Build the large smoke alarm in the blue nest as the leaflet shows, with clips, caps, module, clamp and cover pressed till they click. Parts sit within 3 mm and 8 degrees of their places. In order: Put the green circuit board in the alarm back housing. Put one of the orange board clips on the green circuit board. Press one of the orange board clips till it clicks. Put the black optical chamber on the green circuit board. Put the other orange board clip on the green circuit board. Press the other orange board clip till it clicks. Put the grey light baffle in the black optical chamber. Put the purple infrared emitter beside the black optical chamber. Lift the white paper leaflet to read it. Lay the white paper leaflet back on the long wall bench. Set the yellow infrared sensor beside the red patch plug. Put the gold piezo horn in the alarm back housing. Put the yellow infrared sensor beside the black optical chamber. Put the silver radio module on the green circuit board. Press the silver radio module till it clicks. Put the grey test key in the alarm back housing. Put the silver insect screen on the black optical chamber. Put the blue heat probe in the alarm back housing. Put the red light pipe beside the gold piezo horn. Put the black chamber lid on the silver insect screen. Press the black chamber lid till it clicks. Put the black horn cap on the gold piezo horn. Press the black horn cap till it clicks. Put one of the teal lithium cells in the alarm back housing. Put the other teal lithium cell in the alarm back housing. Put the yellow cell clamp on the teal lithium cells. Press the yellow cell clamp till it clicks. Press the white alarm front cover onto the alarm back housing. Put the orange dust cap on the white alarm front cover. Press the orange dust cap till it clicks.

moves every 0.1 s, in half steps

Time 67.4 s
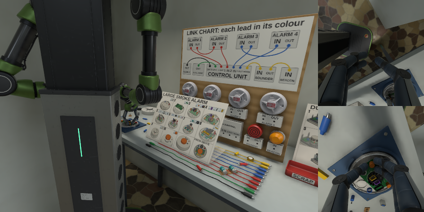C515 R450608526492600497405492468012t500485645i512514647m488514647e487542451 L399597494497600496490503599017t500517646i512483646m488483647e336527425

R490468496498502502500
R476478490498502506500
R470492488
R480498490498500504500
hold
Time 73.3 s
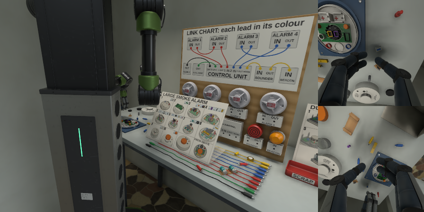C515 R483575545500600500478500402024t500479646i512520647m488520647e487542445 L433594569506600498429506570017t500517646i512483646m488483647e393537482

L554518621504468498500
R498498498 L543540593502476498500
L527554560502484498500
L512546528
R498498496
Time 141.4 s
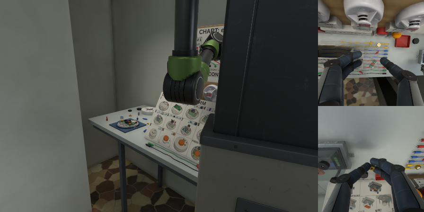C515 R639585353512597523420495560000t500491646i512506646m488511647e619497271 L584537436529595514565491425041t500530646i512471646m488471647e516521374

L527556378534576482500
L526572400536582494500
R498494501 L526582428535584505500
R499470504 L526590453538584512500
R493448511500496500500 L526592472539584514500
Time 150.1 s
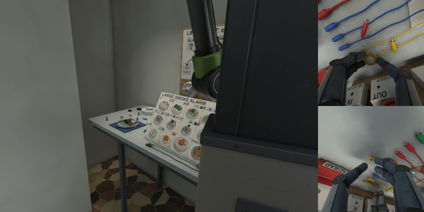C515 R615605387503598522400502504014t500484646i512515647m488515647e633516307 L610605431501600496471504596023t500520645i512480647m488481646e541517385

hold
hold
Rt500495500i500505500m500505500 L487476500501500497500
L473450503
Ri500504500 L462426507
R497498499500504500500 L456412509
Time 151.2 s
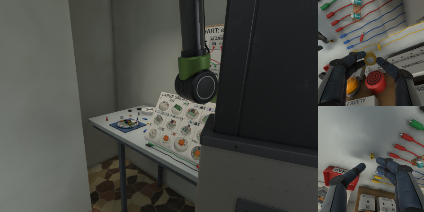C515 R615602387507598517406501534024t500479646i512520647m488520647e629518311 L599578435502600496471504596023t500520645i512480647m488481646e527520380

R498496501494590508500
R498498501503590514500
R500498500511590519500
R501498497516590522500
R501498496516590522500
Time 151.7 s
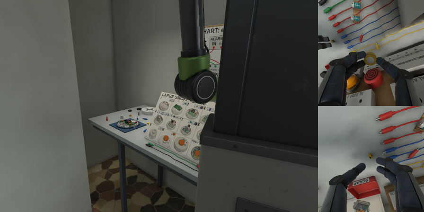C515 R615602388507599515449490586024t500479646i512520647m488520647e624519315 L598575436501600496471504596023t500520645i512480647m488481646e527520381

R499498498511592519500
R498498501506592517500
R498498501499592515500
R499498503495592515500
R501498502488592513500
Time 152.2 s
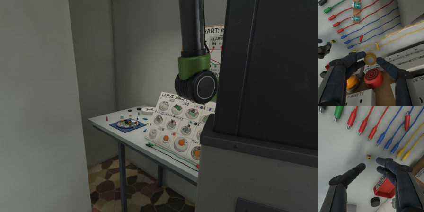C515 R615601388505599515519484597024t500479646i512520647m488520647e620519314 L599575436501600496471504596023t500520645i512480647m488481646e527520381

R501498502483592512500
R500498500489590512500
R499502498499586509500
R499510496504574505500
R499518496505560502500
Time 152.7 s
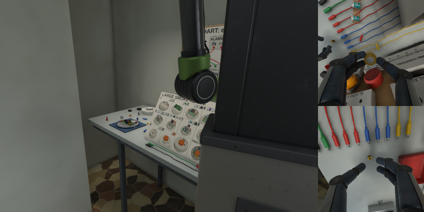C515 R615602388504600506576493565024t500479646i512520647m488520647e617519314 L599575436501600496471504596023t500520645i512480647m488481646e527520381

R497516499504538501500
hold
hold
R499500498
hold
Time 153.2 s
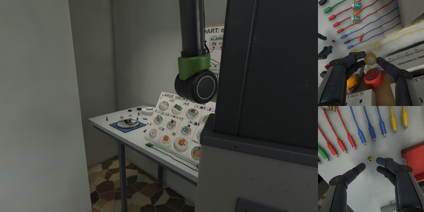C515 R615604388505600507586492551024t500479646i512520647m488520647e616519313 L599575436501600496471504596023t500520645i512480647m488481646e527520381

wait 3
R499498498
hold
hold
R501512496t500503499i500498499m500497499
R500524494501498502500t500510497i500493498m500492498
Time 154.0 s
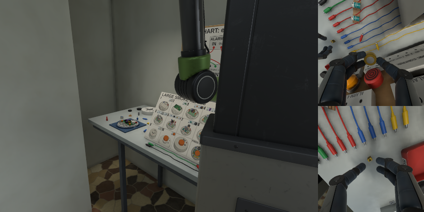C515 R615605388505600507586492551022t500480645i512519646m488519647e616519312 L599575436501600496471504596023t500520645i512480647m488481646e527520381

R500532494t500504499i500497499m500496499
R500534494t500510497i500492498m500492498
R501532496t500497502i500501501m500502501
R499526496
R499516498t500494502
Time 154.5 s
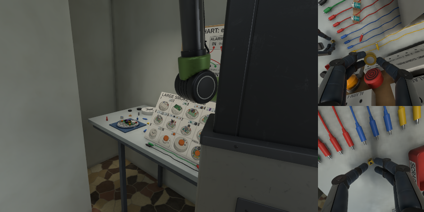C515 R615612387504600507585493552015t500484645i512516646m488516646e616519314 L599575436501600496471504596023t500520645i512480647m488481646e527520381

hold
hold
hold
Rt500504500i500497500m500496500
R498500501t500505500i500496500m500495500
Rt500505500i500496500m500495500
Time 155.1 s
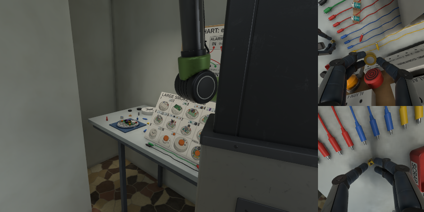C515 R615613387504600507585493552011t500485645i512514646m488513647e616519315 L599575436501600496471504596023t500520645i512480647m488481646e527520381

Rt500505500i500496500m500495500
Rt500505500i500496500m500495500
Rt500505500i500496500m500495500
Rt500499500i500501500m500495500
Rt500502499i500498499m500499499
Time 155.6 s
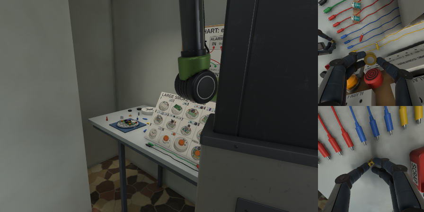C515 R615613387504600507585493552004t500488646i512513647m488507647e616519315 L599575436501600496471504596023t500520645i512480647m488481646e527520381

R497498499t500504498i500496498m500499499
R497494499
R500488500
R499480498
R499470498
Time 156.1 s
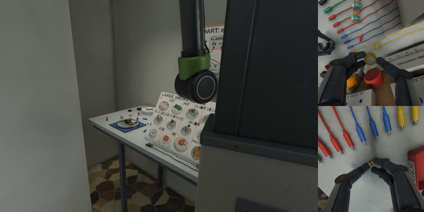C515 R615610387504600507585493552003t500490645i512513647m488506646e616519314 L599575436501600496471504596023t500520645i512480647m488481646e527520381

R497460499
R498456501
R499468498
R499484498
hold
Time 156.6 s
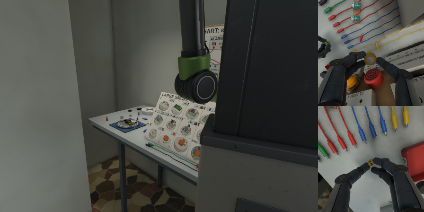C515 R615604387504600507585493552003t500490645i512513647m488506646e616518312 L599575436501600496471504596023t500520645i512480647m488481646e527520381

hold
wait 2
R497472497
R494444494
R483418483498500501500
R472406469496500501500 L496496495
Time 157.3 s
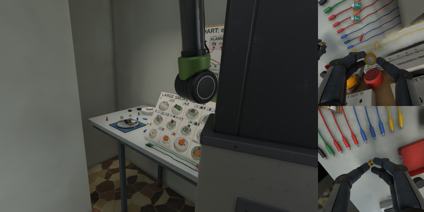C515 R614596386504600507585493552003t500490645i512513647m488506646e616518309 L599575436501600496471504596023t500520645i512480647m488481646e527520381

R461396456495500504500 L484490474
R456390447493502505500 L469482447502500499500
R454392446498504505500 L451476420
R456408447502506506500 L434470409
R465458459497502503500 L409464415
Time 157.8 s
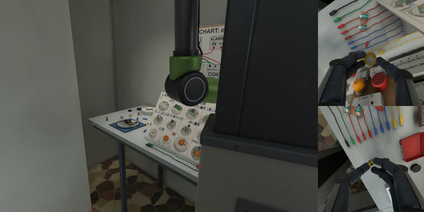C515 R606573376501600505586496550003t500490645i512513647m488506646e618513296 L592571424501600497471503596023t500520645i512480647m488481646e516521375

R476508474488496502500 L388462435
R488526489 L378466471
R495518498 L378470502
R497506499 L389476522
L408480522
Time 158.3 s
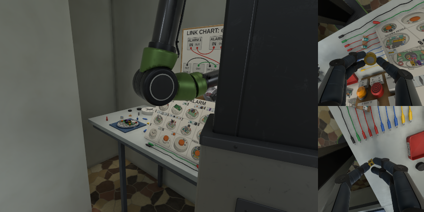C515 R603575373500600500585500552003t500490645i512513647m488506646e620513296 L566564418502600497471504596023t500520645i512480647m488481646e494517364

L441486514
hold
hold
hold
hold
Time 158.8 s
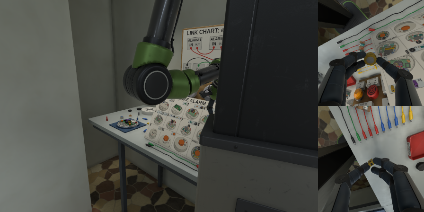C515 R603575373500600500585500552003t500490645i512513647m488506646e620513296 L559562420502600497471504596023t500520645i512480647m488481646e491516359

hold
L499500498
R500500500
L499500498
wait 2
R500500500 B501501500
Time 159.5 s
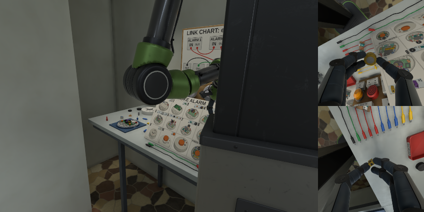C515 R603575373500600500585500552003t500490645i512513647m488506646e620513296 L559562420501600497471503596023t500520645i512480647m488481646e491516359

B502505501
B504511503
B507517505
B510522507
B512528508
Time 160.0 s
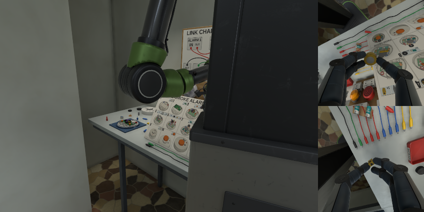C515 R597575378500600500585500553003t500490645i512513647m488506646e615513302 L553562424501600497469503595023t500520645i512480647m488481646e485516363

B515533509
B517538511
B518543513
B520547514
Rt500502499i500495498 B522551514
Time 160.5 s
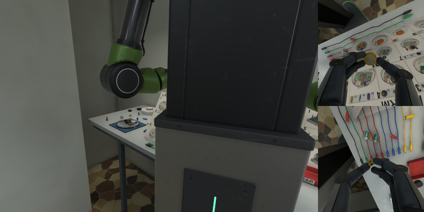C515 R579575397500600500582500557003t500490645i512513647m488506646e600513321 L533562441501600497465503594023t500520645i512480647m488481646e468516377

B523554515
B524558517
B526561518
B527563518
B528565518
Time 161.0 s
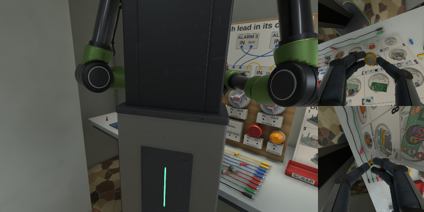C515 R551575422500600500579500562003t500489645i512512646m488506646e577513348 L502562464502600497460503591023t500520645i512480647m488481646e441516395

R498500500 B528567519
B528568520
B528568520
B529568519
B529567519
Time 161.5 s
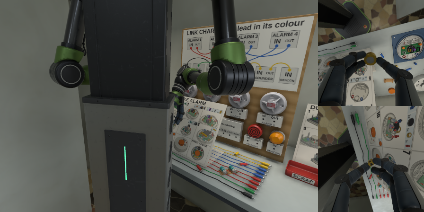C515 R516575449500600500574500567003t500489645i512512646m488506646e547513377 L464562487502600497453503588023t500520645i512480647m488481646e409516414

B528566519
B527564519
B526563518
B525560517
B524557516
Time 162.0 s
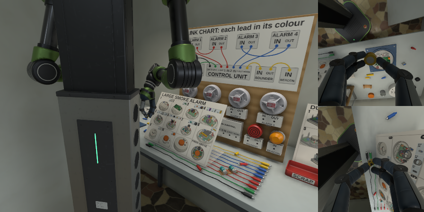C515 R481575473500600500569500572003t500489645i512512646m488506646e518513403 L427563506502600497447504585023t500520645i512480647m488481646e377516430

B523554516
B522550515
B520545513
B518541512
B515537511
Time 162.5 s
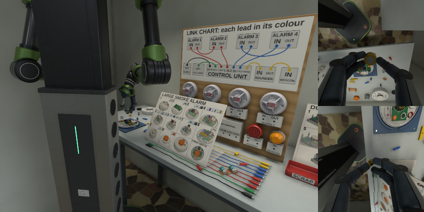C515 R453575489500600500565500576003t500489645i512512646m488506646e494513421 L398563520503600497443504582023t500520645i512480647m488481646e352516441

B513532509
B511526507
B509520506
B507515504
B504509503
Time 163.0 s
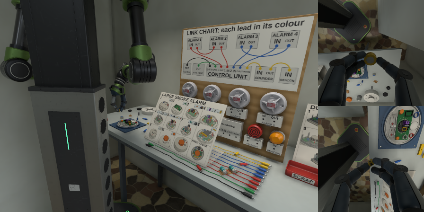C515 R439575496500600500563500578003t500489645i512512646m488506646e482513429 L383563525503600497440504580023t500520645i512480647m488481646e339516445

B502504501
hold
hold
hold
hold
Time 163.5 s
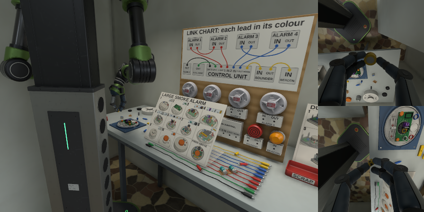C515 R439575496500600500563500578003t500489645i512512646m488506646e481513430 L382562526502600497440503580023t500520645i512480647m488481646e338516446

hold
R502486514502508500500
R508478528504516500500
R514496554506528500500
R519530576506536498500
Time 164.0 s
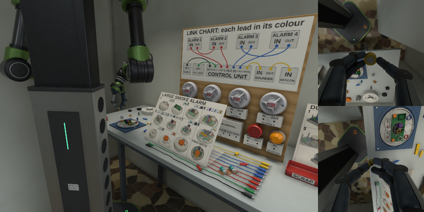C515 R440573501500600502569499572003t500489645i512512646m488506646e478514431 L382562526502600497440503580023t500520645i512480647m488481646e338516446

R523560600506546496500
R527576612506552496500
R529580616508556496500
R527580610508554494500
R523580590508544494500
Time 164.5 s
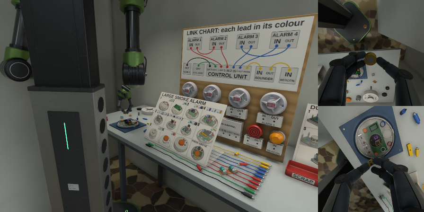C515 R445589525504600505591494541003t500489645i512512646m488506646e470519445 L382562526502600497440503580023t500520645i512480647m488481646e338516446

R515578566508532496500
R510572536506520498500 Lt500495498i500505498m500502500
R504560514
R502538502
hold
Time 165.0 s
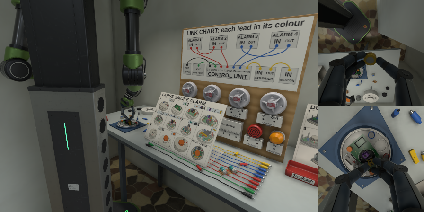C515 R447603534507600507596491526003t500489645i512512646m488506646e469520453 L382562526502600497440503580022t500520645i512480646m488480647e338516446

R500504498
hold
hold
R500502496500498502500
R500504496
R500506496
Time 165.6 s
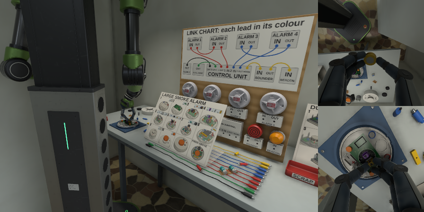C515 R447605533506600507596492527003t500489645i512512646m488506646e469520453 L382562526502600497440503580022t500520645i512480646m488480647e338516446

R500504498
R500506498
R500506498
hold
hold
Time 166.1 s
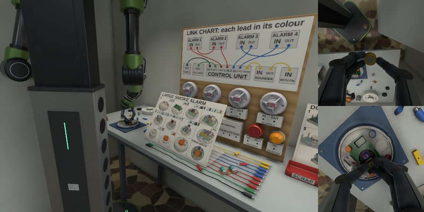C515 R447606533506600507596492527003t500489645i512512646m488506646e469520453 L382562526502600497440503580022t500520645i512480646m488480647e338516446

hold
Ri500496499
Rt500501500i500499500
Rt500499500i500501500m500501500
Rt500498500i500502500m500503500
Rt500496500i500503500m500504500
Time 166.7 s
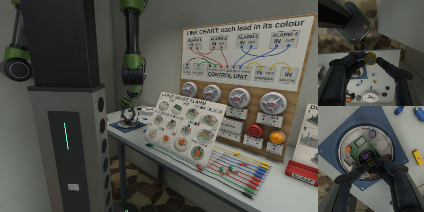C515 R447606533506600507596492527005t500488646i512514647m488507646e469520453 L382562526502600497440503580022t500520645i512480646m488480647e338516446

Rt500496500i500504500m500505500
Ri500502500m500504500
Rt500497500i500500499
R500498498i500499500
R500490498i500499500
